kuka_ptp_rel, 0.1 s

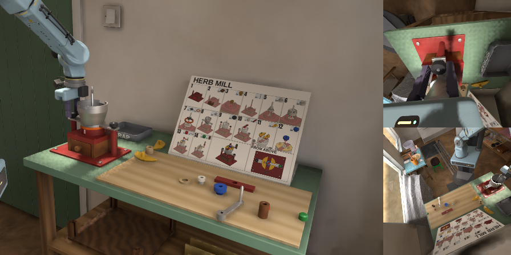R joints -74 47 -22 89 6 56 64, 340 499 123, 0 0 -100, 57 82 0, 33. Torso joints 480. Base. Camera 410 -625 429, 29 91 -30, 96 -28 7

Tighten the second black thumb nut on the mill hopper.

PTP_REL {A1 1.65, A2 -0.45, A3 3.32, A4 0.15, A5 -3.35, A6 -0.64, A7 -9.14}
